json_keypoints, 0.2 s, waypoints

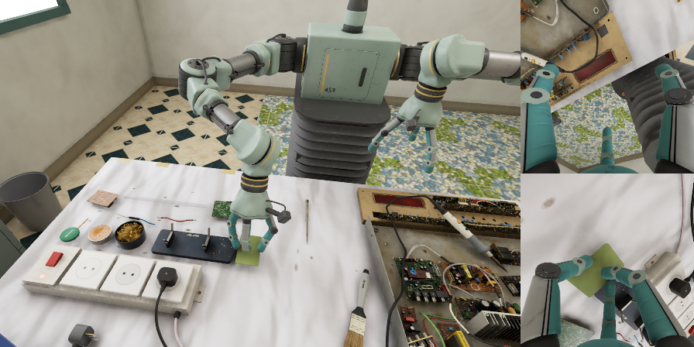R 650 -232 47, 40 -3 -92, 38 -90 19, 27, tips 0 -33 146, -2 -1 141, -23 19 146. L 379 142 184, 0 0 -100, 0 -100 0, 142, tips 0 82 147, 71 -41 147, -71 -41 147. Camera 1035 -167 601, -76 -8 -64, -13 99 3
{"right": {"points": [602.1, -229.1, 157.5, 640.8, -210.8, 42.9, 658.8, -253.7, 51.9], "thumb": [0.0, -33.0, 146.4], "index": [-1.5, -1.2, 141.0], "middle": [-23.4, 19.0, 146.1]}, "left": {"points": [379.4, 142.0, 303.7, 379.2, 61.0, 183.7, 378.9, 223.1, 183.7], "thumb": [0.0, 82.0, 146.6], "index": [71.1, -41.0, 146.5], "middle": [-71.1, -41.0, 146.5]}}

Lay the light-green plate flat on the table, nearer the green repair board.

{"right": {"points": [545.2, -259.2, 162.4, 586.3, -247.3, 49.0, 599.1, -277.6, 55.4], "thumb": [0.0, -29.7, 145.5], "index": [2.4, 2.2, 144.2], "middle": [-23.8, 13.5, 145.0]}, "left": {"points": [378.2, 142.1, 303.9, 378.2, 61.1, 183.9, 377.9, 223.2, 183.9]}}
